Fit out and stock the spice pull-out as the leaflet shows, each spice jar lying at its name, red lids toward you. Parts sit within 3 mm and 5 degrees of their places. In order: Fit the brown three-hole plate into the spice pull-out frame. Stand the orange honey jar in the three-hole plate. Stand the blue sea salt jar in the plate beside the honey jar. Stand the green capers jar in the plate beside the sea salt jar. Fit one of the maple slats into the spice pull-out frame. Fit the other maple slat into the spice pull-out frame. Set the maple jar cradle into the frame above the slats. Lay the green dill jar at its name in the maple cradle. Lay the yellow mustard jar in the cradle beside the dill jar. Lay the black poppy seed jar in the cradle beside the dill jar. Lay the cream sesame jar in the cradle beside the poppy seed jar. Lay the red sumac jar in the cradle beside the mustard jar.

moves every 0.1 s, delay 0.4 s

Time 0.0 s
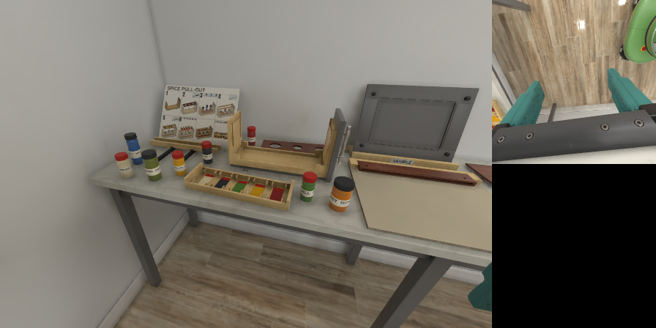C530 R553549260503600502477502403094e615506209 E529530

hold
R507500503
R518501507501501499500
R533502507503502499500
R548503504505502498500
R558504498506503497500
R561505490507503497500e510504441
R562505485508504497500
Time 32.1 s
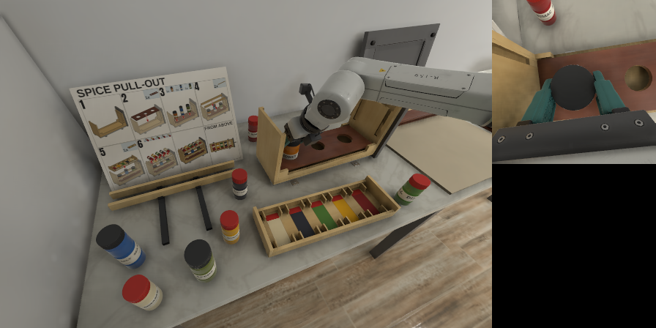C546 R538601370482586547593499537055e615537295 E480546

hold
hold
hold
hold
hold
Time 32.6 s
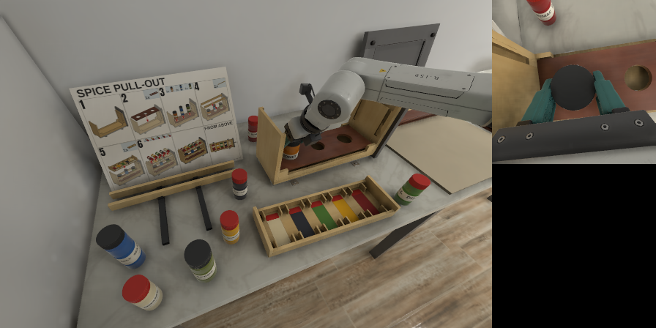C546 R538601370482586547593499537059e615537295 E480546

R501489497
R502477494
R502467493500499500500
R501462493
R501451494500498500500
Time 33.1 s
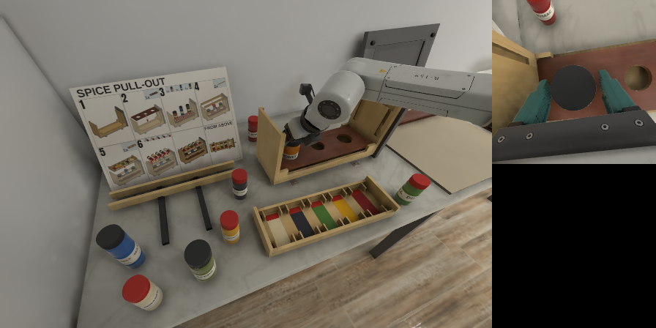C546 R538601370482586547593499537070e615537295 E480546

R497443493500497500500
R481449484500496501500
R463464473501495501500
R451482464501495500500
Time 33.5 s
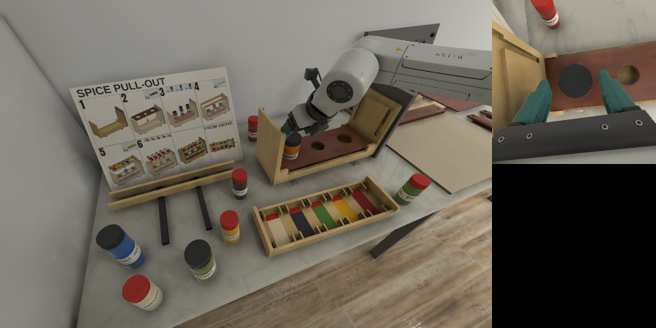C546 R538591368481586547592499538070e617530294 E480546

R447494460501495500500
R445502459500495501500
R446505460500495501500
R446508460501495501500
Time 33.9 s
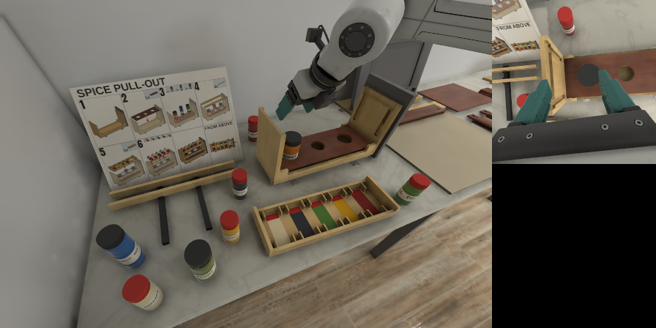C546 R531568361478586546590500543070e616518293 E480546

R446509459501494501500
R447509458501494500500
R448510457500495500500
R449510456500495501500
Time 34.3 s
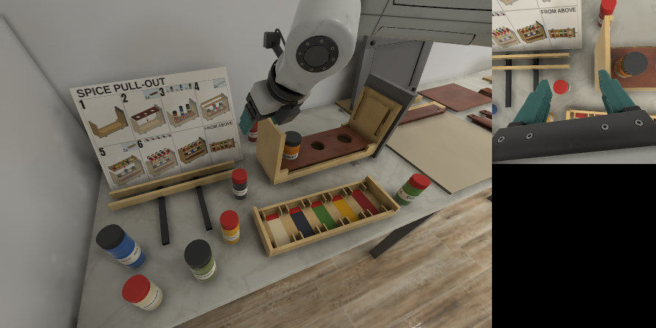C546 R511568346474585546587500549070e604514300 E480546

R450510456501495501500
R450510455501495501500
R450511455500495500500
R452511454500495500500
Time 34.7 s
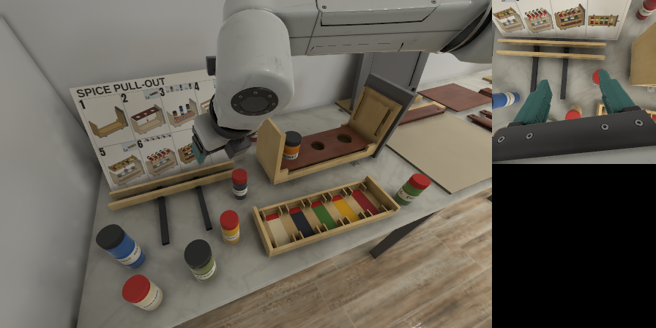C546 R486572326470584544583500556070e585513309 E480546

R454511452501496501500
R458514455501496501500
R463518463500496501500
R476521481500497501500
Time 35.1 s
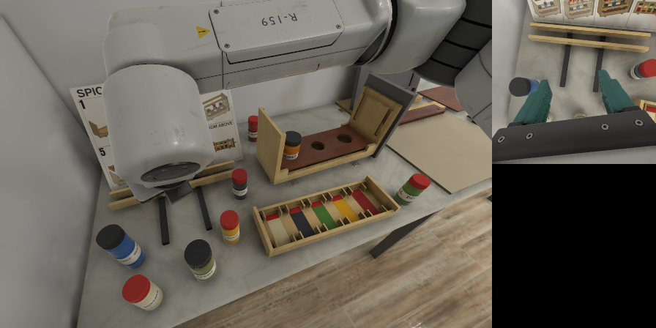C546 R464577307466584543578500562070e560515313 E480546

R487520498
R495512504500499500500
R499504502
hold
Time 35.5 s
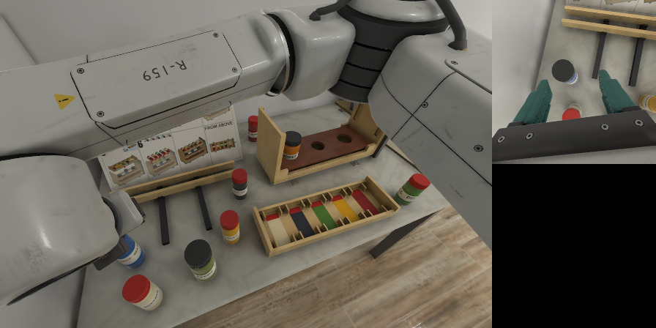C546 R446583289463583541574500567070e535519310 E480546

hold
R497507504
R493515508
R491520510
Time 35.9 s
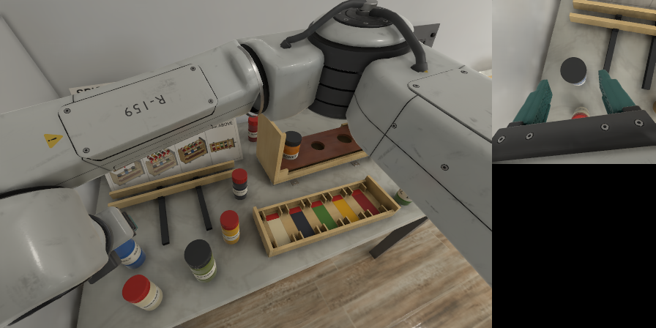C546 R443589289462583541573500568070e532523310 E480546

R492519509e495509499
R493516508
R495511506
R498506503
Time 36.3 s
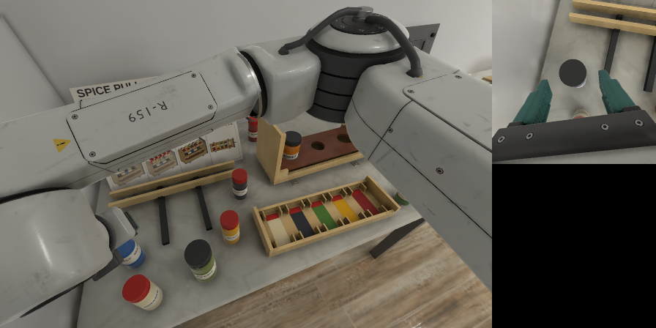C546 R441592290462583541573500568070e532525310 E480546

hold
hold
R500499500501500501463
hold
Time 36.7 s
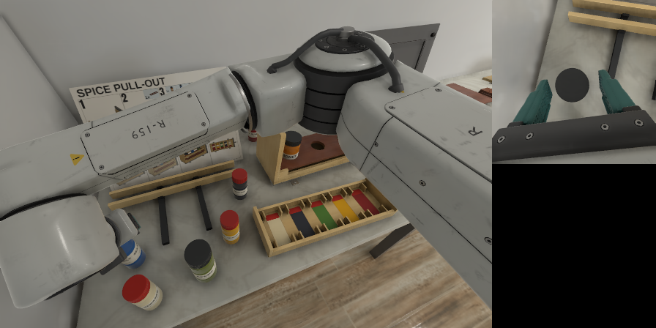C546 R438599294462583541573500568070e530528309 E480546

R500500500500500500500
hold
hold
R500499499
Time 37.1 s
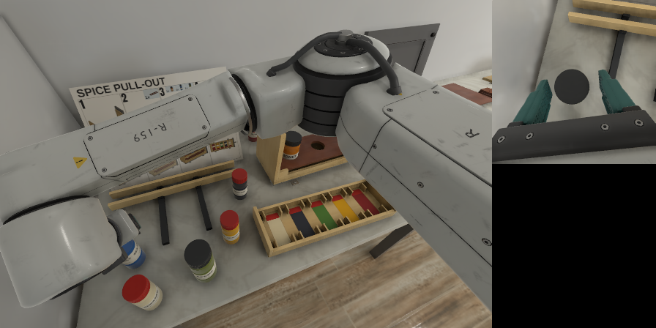C546 R438599294461582541573500568070e530529309 E480546

hold
hold
hold
hold
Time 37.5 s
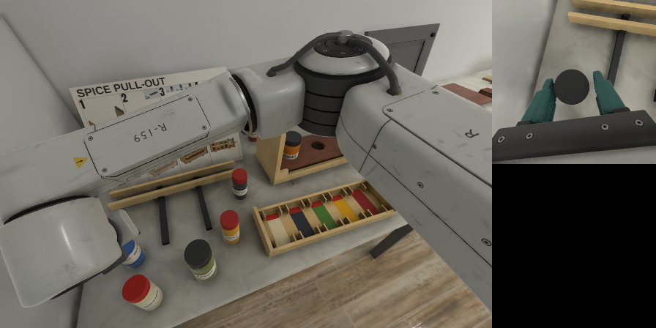C546 R438599294462583541573500568051e530529309 E480546

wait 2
R501490501
R503478502500501500500
R511466507
R520460513500502500500
R533461523500503500500
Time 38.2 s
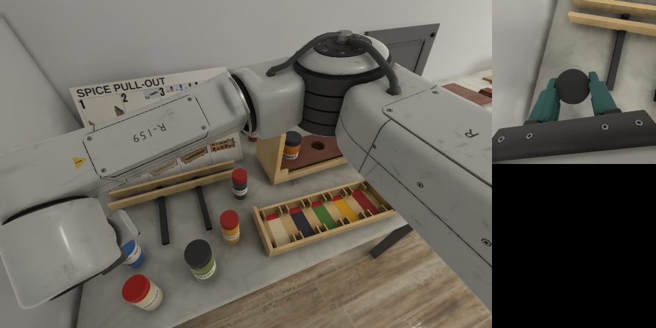C546 R438599294462583541573500568043e530529309 E480546

R542468529500503500500
R546472532500504500500
R546472532500504500500
R547471532500504500500
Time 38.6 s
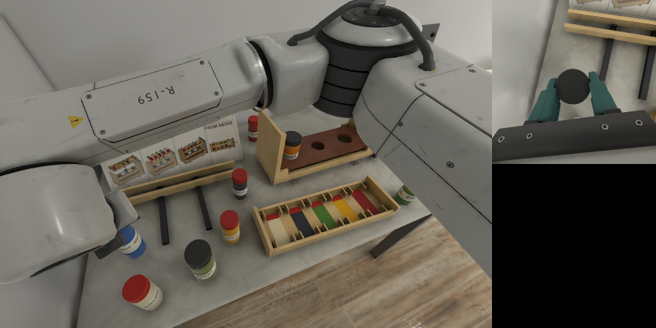C546 R443587297463583542574500567043e536521311 E480546

R547472532500504500500
R547472532500504500500
R547473532501504500500
R547472532501505500500
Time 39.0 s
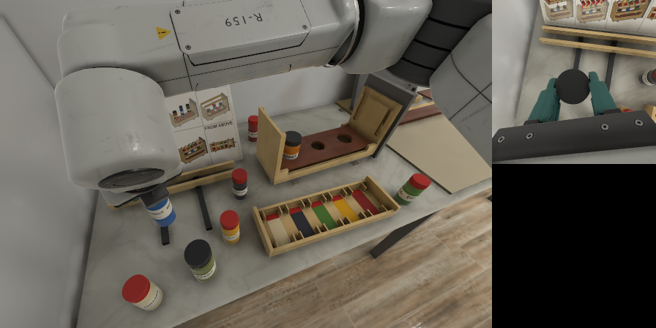C546 R461574310465583543578500563043e559513312 E480546

R546472532500505500500
R547472533500505500500
R547473533500505500500
R547473532500505500500
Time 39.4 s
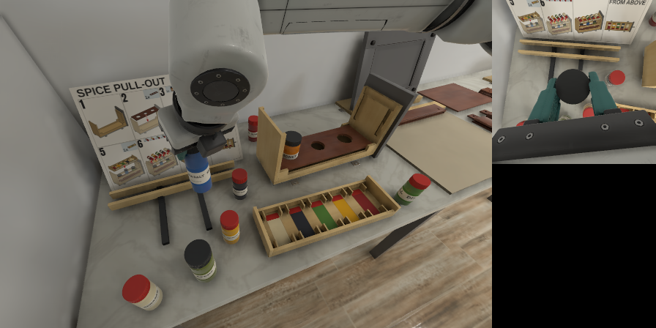C546 R481562323467583545581500558043e582508308 E480546

R547473532501505500500
R548474533501505500500
R548475533500504500500
R548477533500504500500
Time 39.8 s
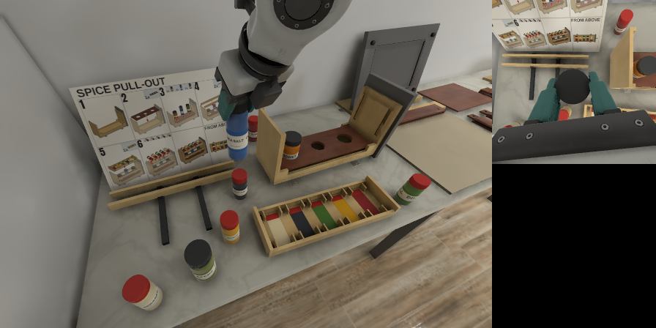C546 R501551337471583547585500552043e600506300 E480546

R549479533500505500500
R550482534501505500500
R550485535501505500500
R551492535500505500500
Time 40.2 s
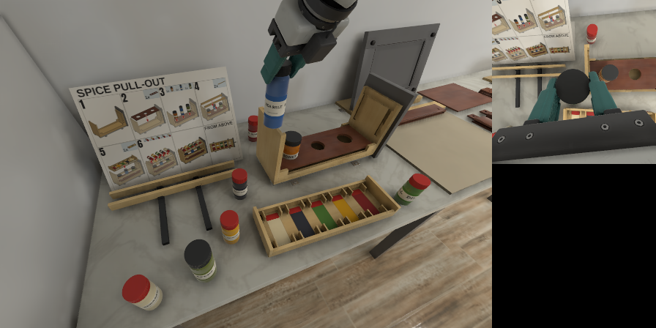C546 R521540351474583549589500547043e613505293 E480546

R550502534500504500500
R544520529500504500500
R534537523501505500500
R520551513501505500500
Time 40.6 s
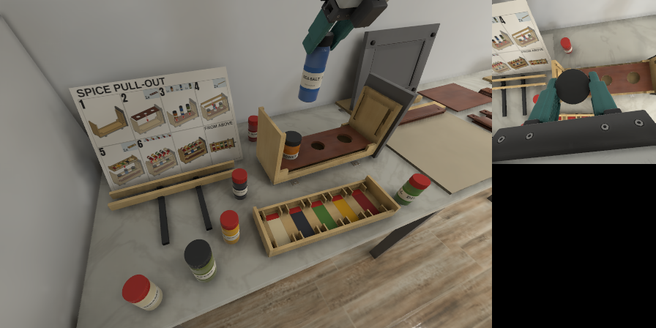C546 R543533366477583551591500540043e619506287 E480546

R509558505500504500500
R501561501500503500500
R500560500500503500500
R500554499
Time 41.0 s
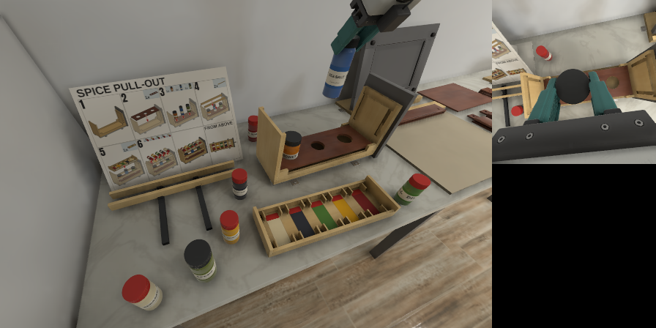C546 R561540378480583553594500534043e623513286 E480546

R500545499500502500500
R500532499
R500520499
R500509499
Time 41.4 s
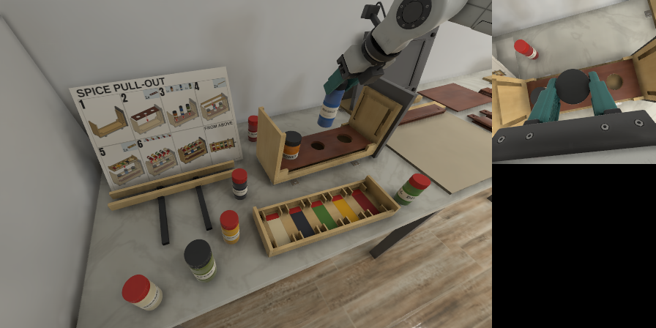C546 R563566380483583554596500529043e626526286 E480546

hold
hold
hold
R500501500
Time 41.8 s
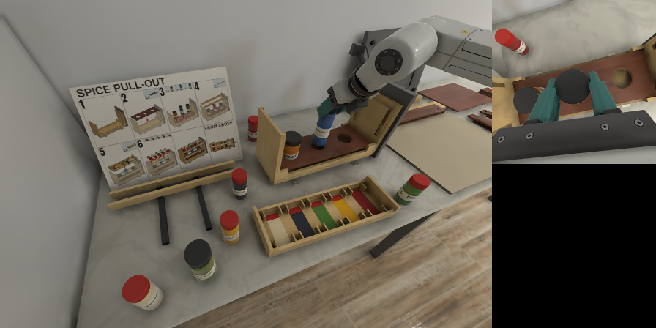C546 R563581380484583554596500528043e626534285 E480546

R501503500
R501506499
R500507499
R500510499
R500511500
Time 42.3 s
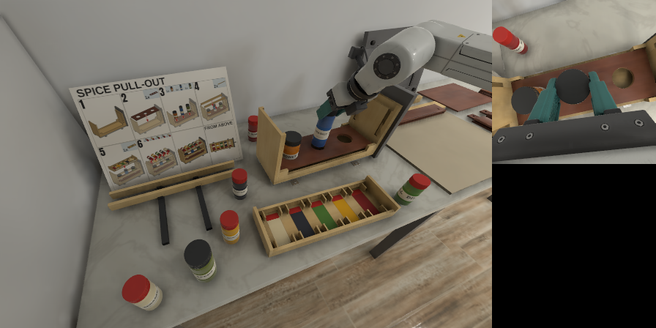C546 R563582380484583554596500528043e626534285 E480546

R500512500
R499512500
R500510499
R501505499
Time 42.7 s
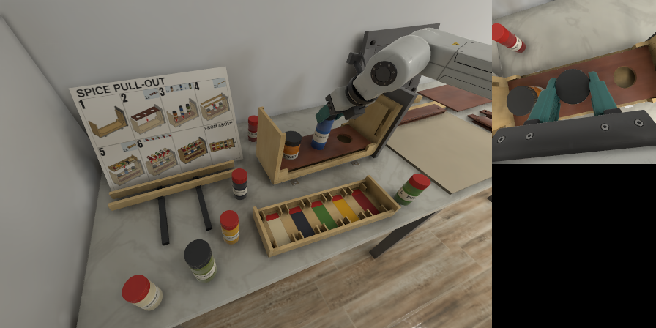C546 R564586380484583554596500528043e627536285 E480546

R501501500
hold
hold
R500500500500500500515
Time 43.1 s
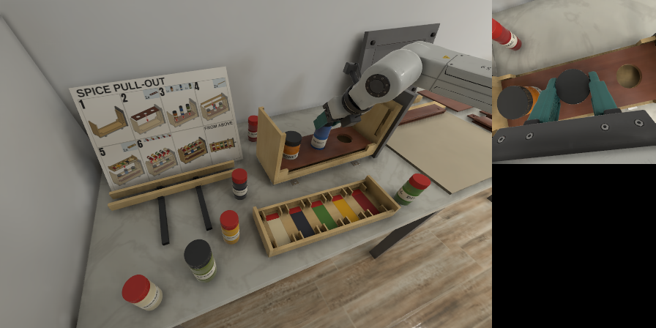C546 R563591380484583554596500528043e626539285 E480546

hold
hold
hold
hold
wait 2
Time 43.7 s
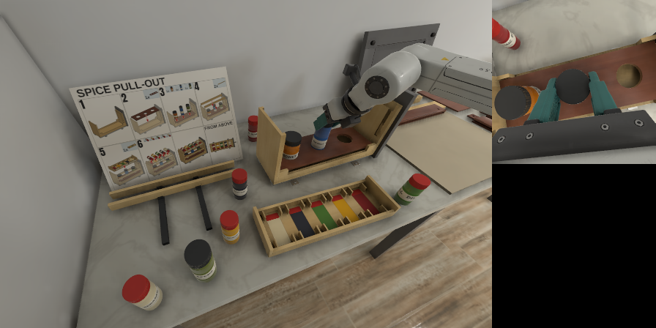C546 R564592380484583554596500528043e626539285 E480546

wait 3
R500489497
R502478493
R504470489500499499500
R505470483499497500518
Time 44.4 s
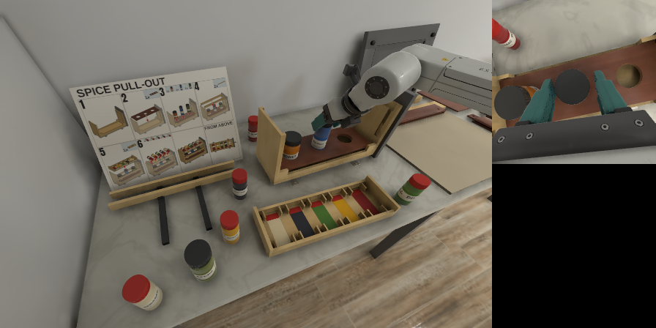C546 R564592380484583554596500528058e626540285 E480546

R508474468499493500500
R508482452499489500500
R489492446500485500500
R467501448499483500500
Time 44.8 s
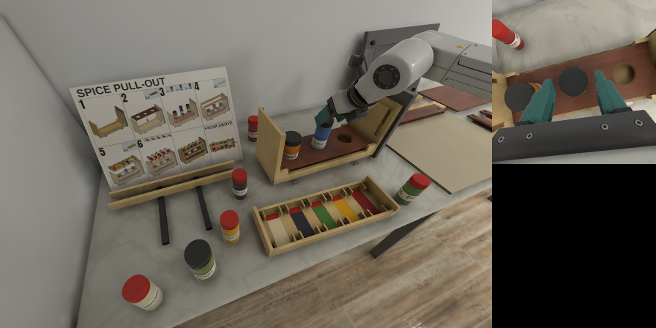C546 R564584377484583554596500528058e628535284 E480546

R452506453499482499500
R446507457499482499500
R443507459498482500500
R444507460498483500500
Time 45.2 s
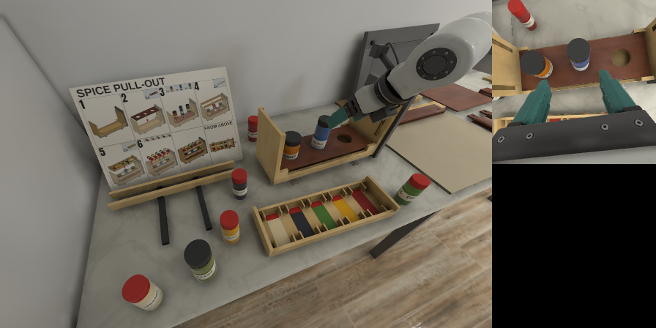C546 R567576363479583551592500539071e637532272 E480546

R444506460499483500500
R444506461499483500500
R445506460499484500500
R447506459500486499500
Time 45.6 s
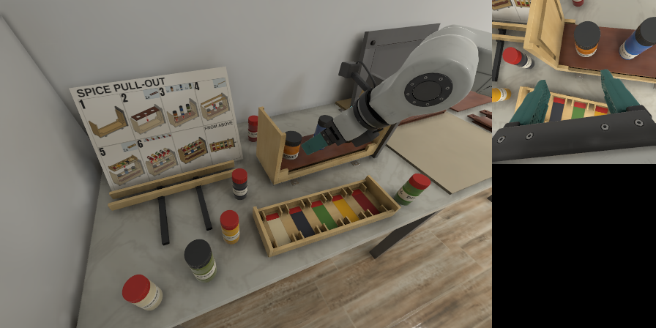C546 R543579341466584542577499564076e635533275 E480546

R449506457500487499500
R450506455499487500500
R452505453499488500500
R455506452500489500500
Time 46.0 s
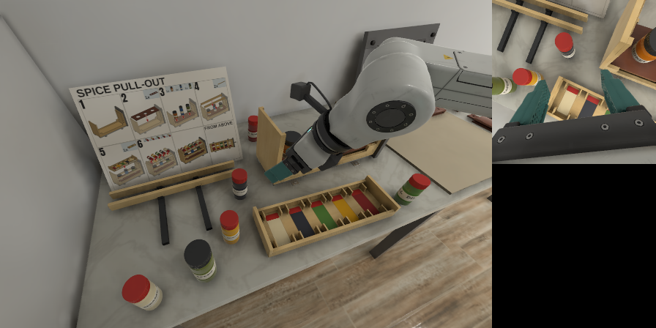C546 R520582325457585532560500580076e625534287 E480546

R462510452500489500500
R471515454500491500500
R484518466499493500500
R495518479499496500500
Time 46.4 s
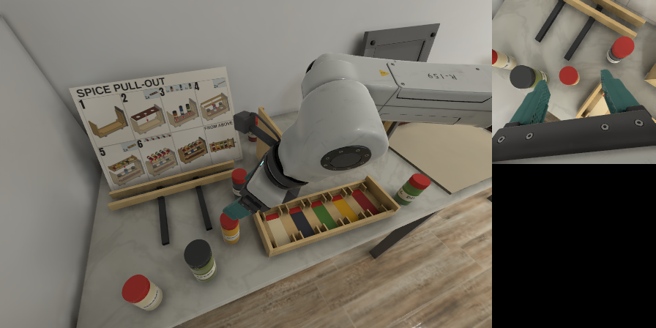C546 R498584306453585523544500590076e608534300 E480546

R501511491500498500500
hold
hold
hold
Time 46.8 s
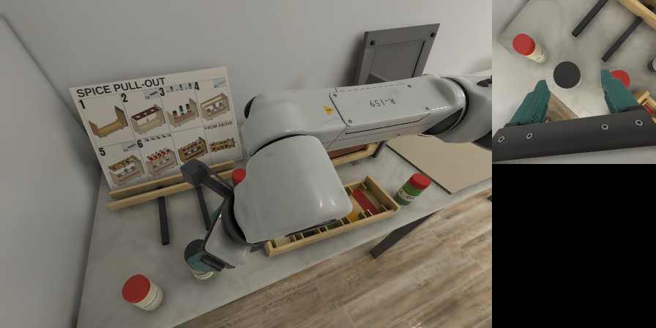C546 R486590287451585516531500595076e592537308 E480546

R496508502
R491516503
R488521504
R488520503
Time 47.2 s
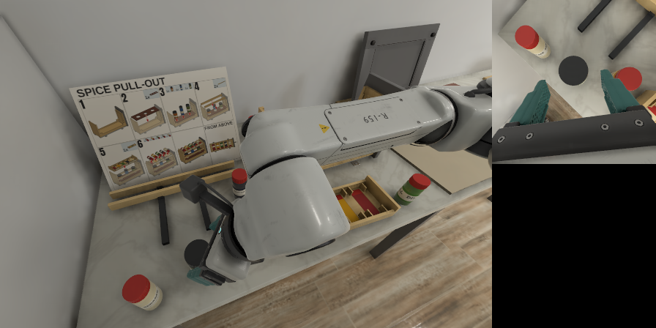C546 R486593285450585516530500596076e591539308 E480546

R491517503
R493512502
R496506501
hold
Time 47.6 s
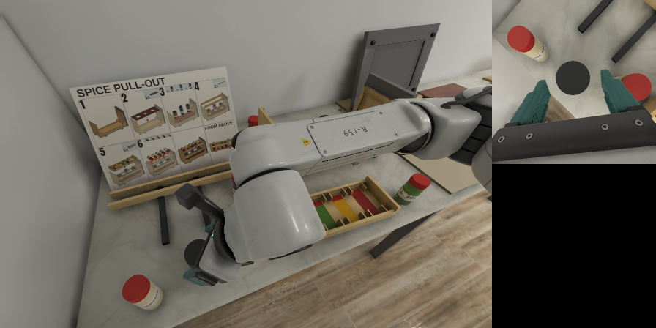C546 R482600286451586515530500596076e588543309 E480546

hold
R501499500499500500463
hold
R500500500500500500500
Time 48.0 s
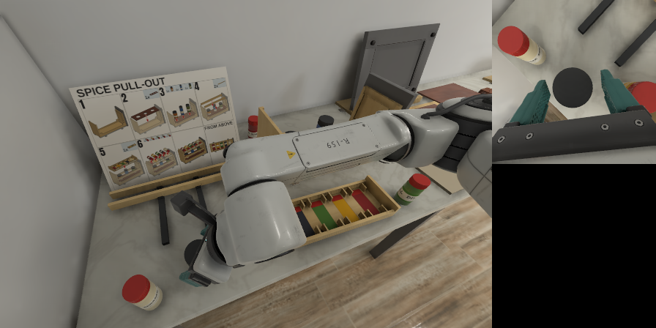C546 R480604287450585516530500596076e585547309 E480546

R500500500
hold
hold
hold
hold
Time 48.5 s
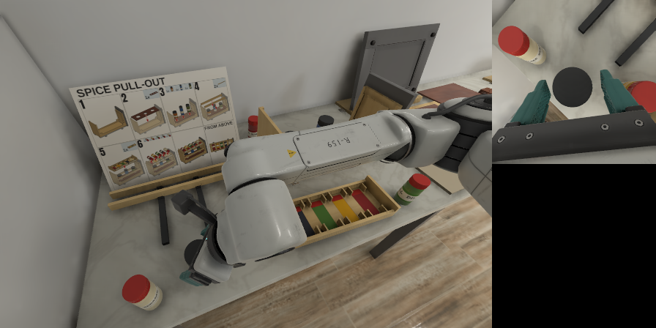C546 R480604287450586515529500596070e586547309 E480546

hold
hold
R499490501
R497478503
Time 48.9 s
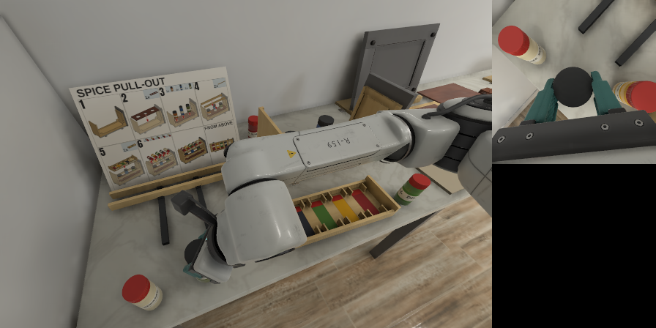C546 R480604287450586515529500596050e586547309 E480546

R493464507
R491454512
R495447518
R503447523
R519459531
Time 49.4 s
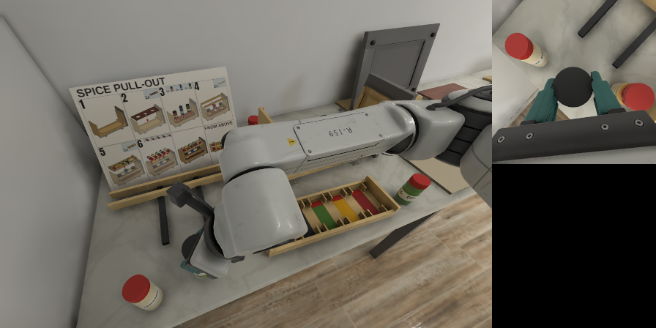C546 R479598288451586515530500596050e585544310 E480546

R533472537500501500500
R543484541500504500500
R546490541500507501500
R548495540500509501500
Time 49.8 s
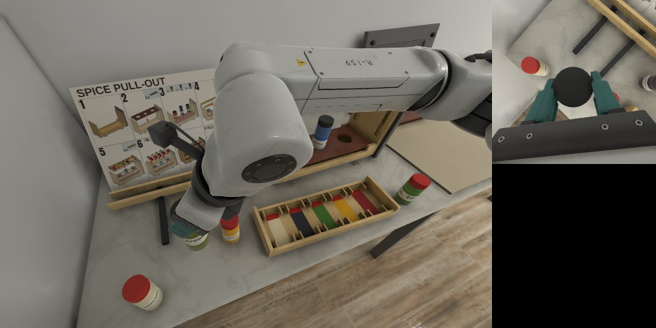C546 R479577296451586515529500596050e586532310 E480546

R549497538501510500500
R551499537501511499500
R553499535500512500500
R554500534500513500500
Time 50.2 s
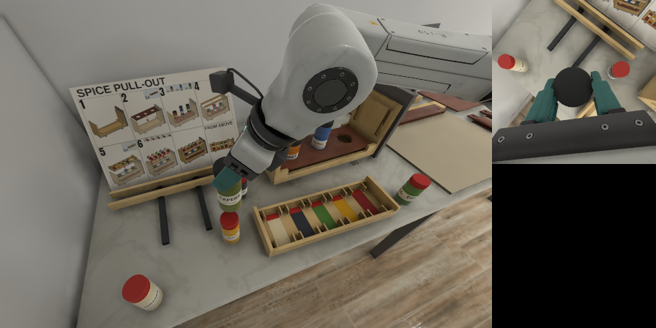C546 R497571314451585518536501593050e605530302 E480546

R554500533500513500500
R554501532500514500500
R555502531500515500500
R556503531500516499500
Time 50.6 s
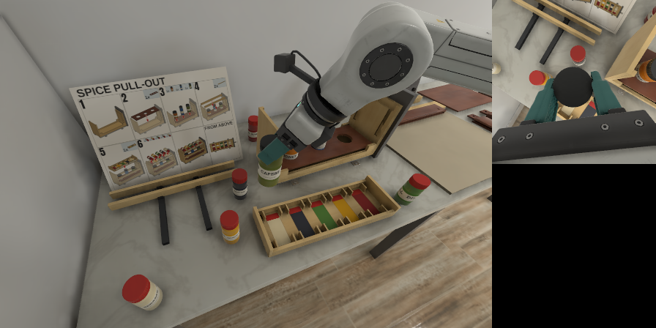C546 R519571329455585526551501586050e621532290 E480546

R556503531500516499500
R556503530500516500500
R556503530500517500500
R555503532501517500500
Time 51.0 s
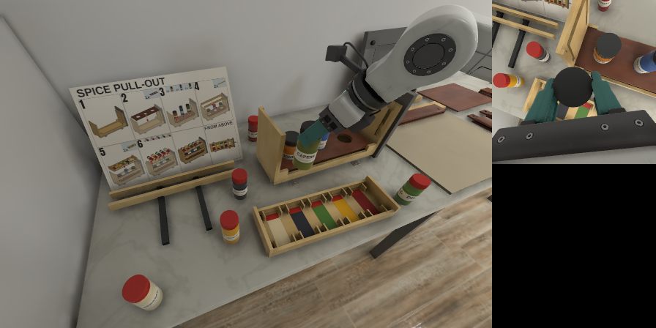C546 R542572343461586535568501574050e632534279 E480546

R554502534501517500500
R552503536500517500500
R548503540500516500500
R536504546501515499500
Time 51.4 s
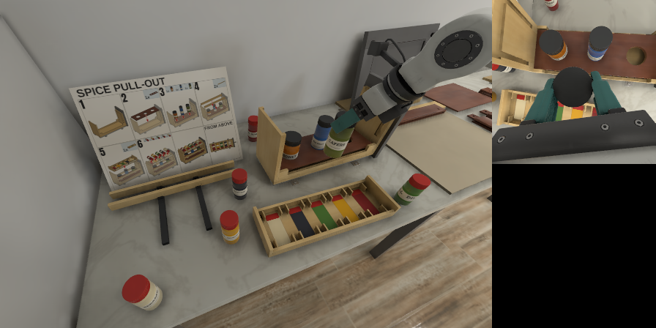C546 R566574356471586543583501555050e638535271 E480546

R522507550501514499500
R506515544501511500500
R496523532501509500500
R493524518
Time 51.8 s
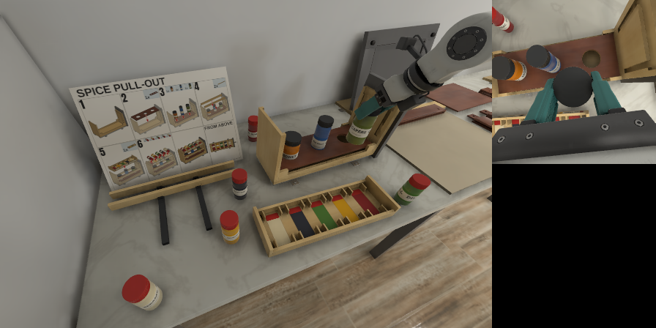C546 R587576372482586548594501534050e638535271 E480546

R495518508500502500500
R497509502
R498502500
hold
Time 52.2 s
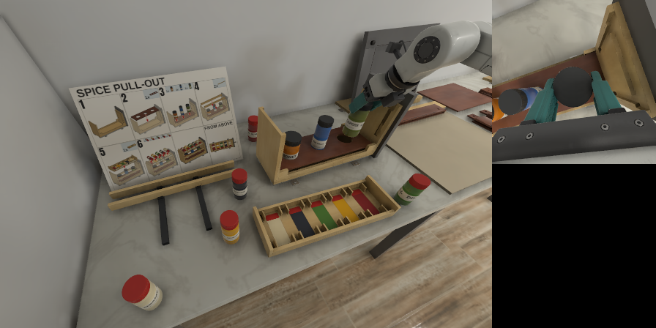C546 R591582387489586551598501520050e629536282 E480546

hold
R499501499
R499503498501499499500
R500505499
R500506499
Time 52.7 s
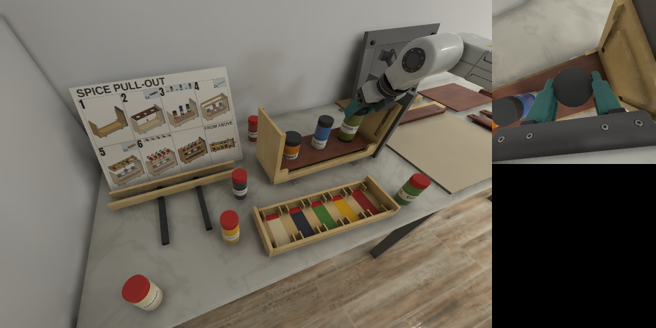C546 R590587390490586551598500518050e628539284 E480546

R500509500
R500512499
R500513499
R500512500
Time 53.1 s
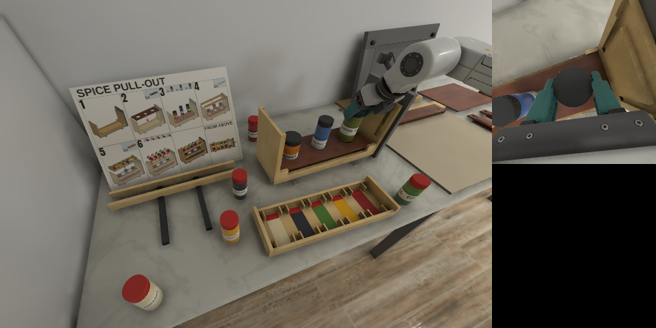C546 R589589389491585551598499519050e628539283 E480546

R500509500
R499505500
R500501499
hold
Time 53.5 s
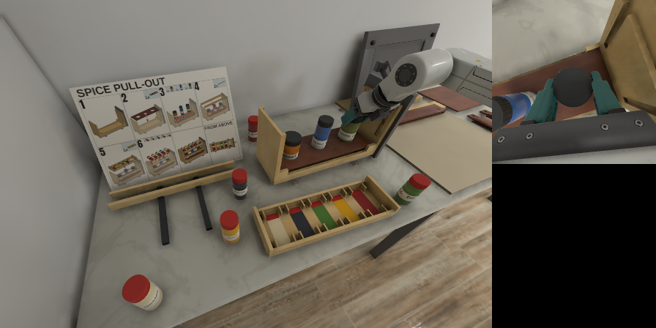C546 R589594389491585551598499519050e628542283 E480546

hold
R500499500
R500500500500500500515
hold
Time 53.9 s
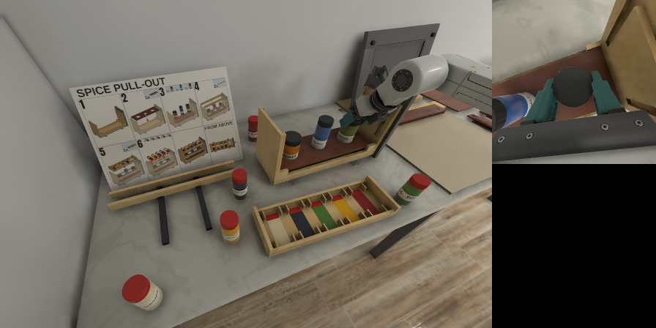C546 R589597389491585551598499519050e627544283 E480546

hold
hold
hold
hold
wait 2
